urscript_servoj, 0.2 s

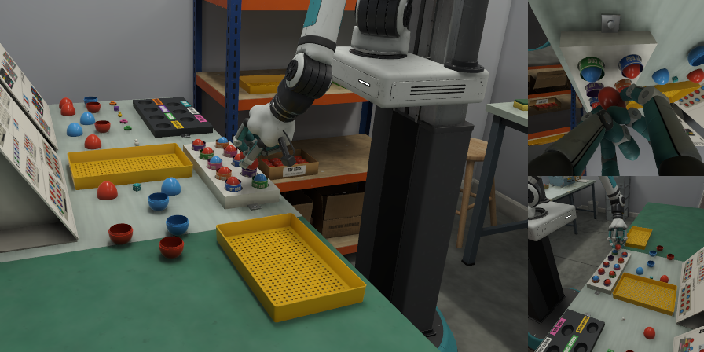R joints -44 36 118 -48 50 131, 457 180 97, 27 -53 -80, 59 -56 58, 20, tips 0 29 98, 21 -6 148, 5 -12 114, -6 -11 115, -21 -5 147. Torso joints 714. Camera 815 1249 527, -32 -86 -39, -94 33 5
servoj([-0.7601, 0.6246, 2.0553, -0.8439, 0.8724, 2.2783])
rq_move(223)
set_thumb([0.000, 0.029, 0.098])
set_index([0.021, -0.006, 0.148])
set_middle([0.005, -0.012, 0.114])
set_ring([-0.006, -0.011, 0.115])
set_little([-0.021, -0.005, 0.147])
set_torso([0.714])

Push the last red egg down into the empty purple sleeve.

servoj([-0.7541, 0.6040, 2.1365, -0.9420, 0.8669, 2.4972])
rq_move(219)
set_thumb([0.000, 0.028, 0.100])
set_index([0.005, -0.005, 0.140])
set_middle([-0.008, -0.013, 0.102])
set_ring([0.008, -0.013, 0.103])
set_little([-0.004, -0.004, 0.139])
